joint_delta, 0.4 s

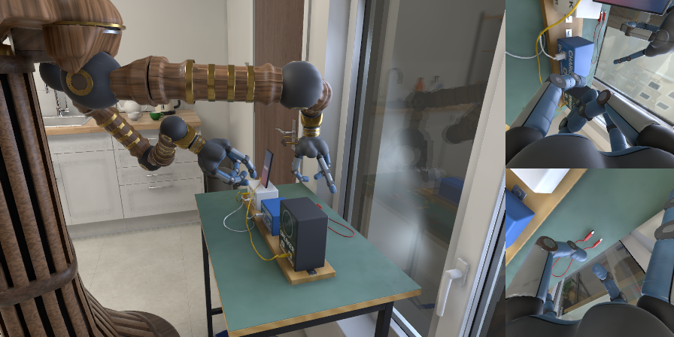R joints 39 90 -104 83 87 -73 62, 794 -253 924, 7 -2 -100, 95 -29 7, 21, tips 0 -20 163, 146 0 157, 0 20 163, -146 0 157. L joints 13 37 -87 129 -3 -92 -67, 502 -236 995, 66 -46 -59, 73 57 37, 0, tips 0 -33 117, 22 1 179, 0 7 154, -22 1 179. Torso joints 347. Base. Camera -67 -1021 1369, 57 75 -33, 80 -60 0

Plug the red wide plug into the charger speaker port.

R483462480464482519520501t500500500i499500500m500500500r500500500 L502499496499498503500500t500498505i500500500m500509492r499500501 T502 B500500500
